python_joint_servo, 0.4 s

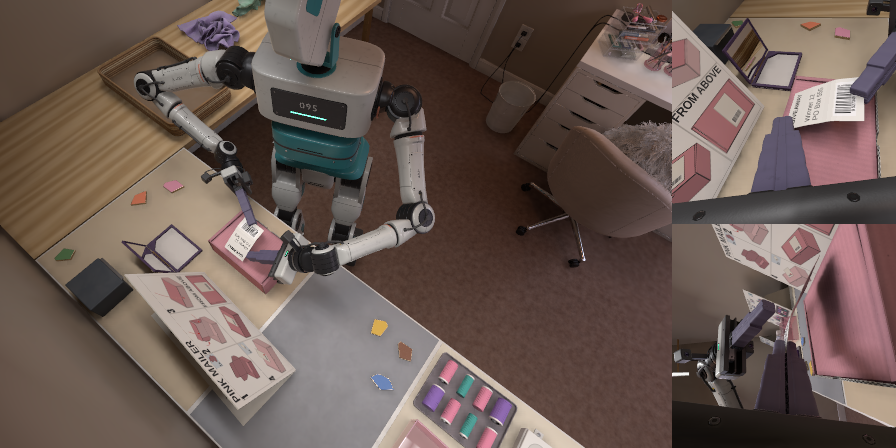R joints 6 71 -66 135 101 34 -141, 376 -114 138, 78 61 -11, -22 10 -97, 0. L joints 54 23 -55 85 -83 66 -52, 488 -68 154, -7 -82 -57, -100 8 0, 0. Torso joints 383. Base. Camera 852 210 1132, -47 -7 -88, -24 97 6
right.servo_j([0.101, 1.234, -1.155, 2.359, 1.758, 0.591, -2.453])
right.gripper.move(0.000)
left.servo_j([0.949, 0.405, -0.963, 1.481, -1.455, 1.148, -0.903])
left.gripper.move(0.000)
torso.move(0.383)
base.move(0.000, 0.000, 0.000)

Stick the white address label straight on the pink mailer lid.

right.servo_j([0.090, 1.221, -1.161, 2.339, 1.730, 0.599, -2.439])
left.servo_j([0.949, 0.406, -0.963, 1.483, -1.456, 1.148, -0.902])
